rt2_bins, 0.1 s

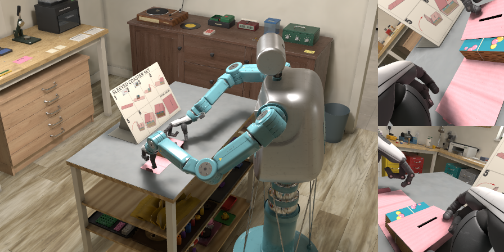R 548 -35 46, 6 52 -85, 97 18 18, 37, tips 15 11 112, 15 82 113, 6 43 75. L 615 155 30, 3 -2 -100, -74 67 -4, 37, tips 15 -11 112, 15 -83 113, 6 -43 75. Base. Camera -29 1857 1297, 22 -83 -51, -97 -25 -1

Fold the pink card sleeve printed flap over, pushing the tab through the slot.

0 128 128 128 128 128 128 157 128 128 128 128 128 128 128 128 128 127 131 127 130 125 143 156 128 128 128 128 128 128 128 128 128 128 128 128
